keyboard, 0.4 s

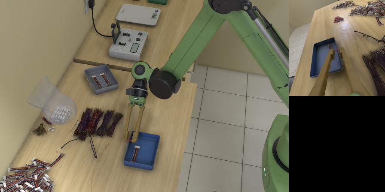R -15 1144 965, -17 58 -80, -96 10 27, 16. Camera 1189, 2 69 72, 100 -3 0

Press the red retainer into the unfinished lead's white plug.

> d3 r8 k4 e10 l13 x2
